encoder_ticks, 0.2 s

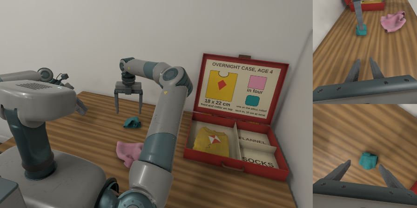R joints 121 5 -115 71 -54 82 38, 653 28 93, 0 0 -100, 33 -94 0, 110. L joints 117 65 -109 107 128 -59 -42, 587 261 80, 18 -64 -75, -96 -27 0, 36. Torso joints 458. Base. Camera -207 -337 651, 85 21 -48, 27 -96 6
3424,2099,745,2861,1437,2978,2484,110,3376,2793,809,3265,3505,1381,1574,36,458,0,0,2048

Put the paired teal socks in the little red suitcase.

3429,2074,730,2852,1427,2987,2509,78,3375,2794,809,3265,3506,1381,1573,36,458,0,0,2048
